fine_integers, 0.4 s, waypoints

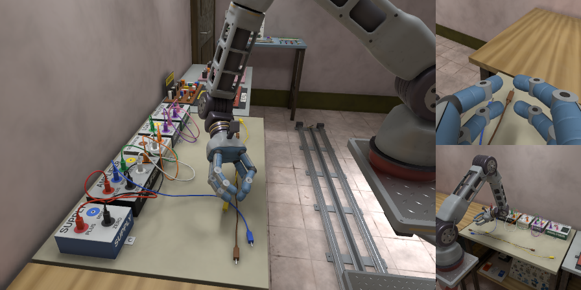R 668 158 116, -30 85 -44, 90 40 16, 11, tips 18 -14 146, 18 14 146, -18 14 146, -18 -14 147. Base. Camera 659 655 514, 9 -86 -49, -99 -11 2
66802,15834,11567,-10763,-18555,-8711,1133,1819,-1368,14635,1842,1365,14642,-1842,1406,14632,-1842,-1395,14657,0,0,0

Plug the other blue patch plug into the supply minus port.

63726,17004,6769,-12313,-15650,-8927,1186,1819,-1380,14622,1842,1413,14627,-1842,1439,14644,-1842,-1428,14669,-1,-1,-1
